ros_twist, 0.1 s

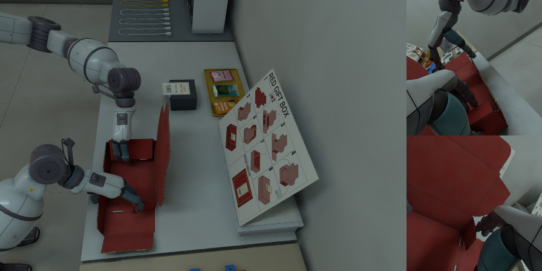R 657 -178 85, 10 -3 -99, 97 -23 11, 119, tips 21 -12 152, 30 129 154, 6 129 155. L 665 45 58, -1 0 -100, 2 100 0, 53, tips 22 -22 153, 30 -94 155, 5 -95 154. Base. Camera 799 -627 953, 14 62 -77, 99 -13 8

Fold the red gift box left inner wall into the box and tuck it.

right_twist: {linear: {x: -0.004, y: -0.006, z: -0.010}, angular: {x: 0.04, y: 0.06, z: 0.00}}
right_gripper: {position: 0.110}
right_thumb: {thumb_x: 0.000, thumb_y: 0.000, thumb_z: 0.000}
right_index: {index_x: 0.000, index_y: -0.018, index_z: 0.002}
right_middle: {middle_x: 0.000, middle_y: -0.033, middle_z: 0.000}
left_twist: {linear: {x: 0.000, y: 0.000, z: 0.000}, angular: {x: 0.00, y: 0.00, z: 0.00}}
left_gripper: {position: 0.052}
left_thumb: {thumb_x: 0.000, thumb_y: 0.000, thumb_z: 0.000}
left_index: {index_x: 0.000, index_y: 0.000, index_z: 0.000}
left_middle: {middle_x: 0.000, middle_y: 0.000, middle_z: 0.000}
cmd_vel: {linear: {x: 0.000, y: 0.000}, angular: {z: 0.00}}
